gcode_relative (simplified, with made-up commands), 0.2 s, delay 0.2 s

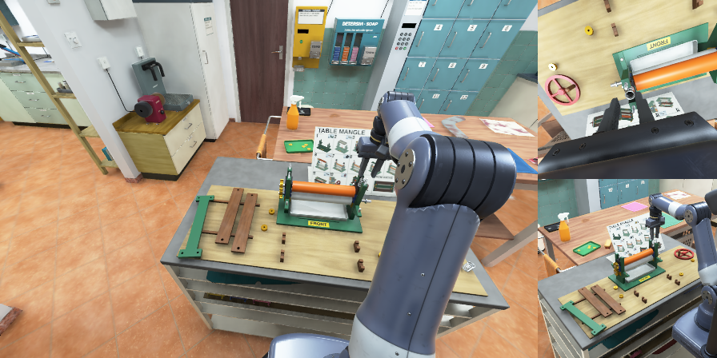R 586 -88 231, 1 0 -100, -1 100 0, 29. Base. Camera 25 165 662, 75 10 -66, 14 -99 0

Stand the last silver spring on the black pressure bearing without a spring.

G91 G1 X-18.5 Y-35.4 Z-10.4 A0.0 B0.0 C0.0 S35.1
